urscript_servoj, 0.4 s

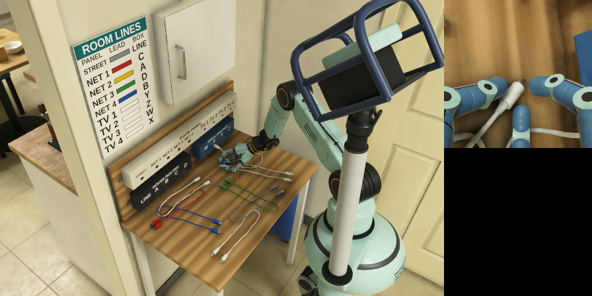R joints 28 58 97 99 50 -92, 583 -117 20, 63 49 -60, 76 -54 36, 25, tips 0 -20 146, 18 10 147, -16 13 146. Torso joints 301. Base. Camera -186 913 1200, 46 -61 -64, -80 -60 -1
servoj([0.4816, 1.0085, 1.7001, 1.7359, 0.8673, -1.6050])
rq_move(211)
set_thumb([0.000, -0.020, 0.146])
set_index([0.018, 0.010, 0.147])
set_middle([-0.016, 0.013, 0.146])
set_torso([0.301])
set_base([0.000, 0.000, 0.0000])

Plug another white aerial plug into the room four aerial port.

servoj([0.4809, 1.0152, 1.6938, 1.7321, 0.8683, -1.5987])
rq_move(255)
set_thumb([0.000, -0.001, 0.141])
set_index([0.009, 0.005, 0.147])
set_middle([0.006, -0.004, 0.134])
